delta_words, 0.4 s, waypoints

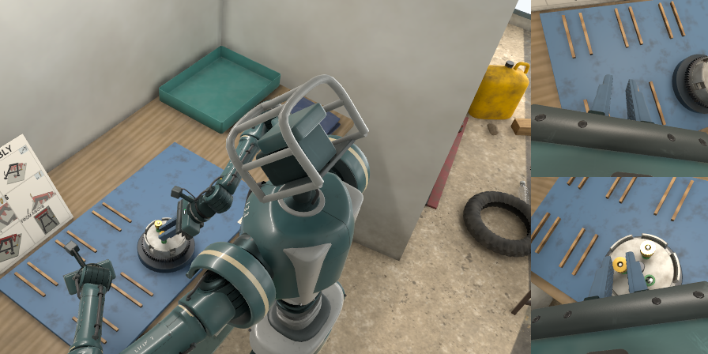R -168 1262 979, -71 70 -4, -7 0 100, 19. L -344 1236 811, -32 75 58, 87 -1 49, 21. Base. Camera 2233, 7 72 69, 100 -9 0

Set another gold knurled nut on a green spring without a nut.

R left 1 down 1 near 1 tipright 5 open 15 L right 0 B500500500
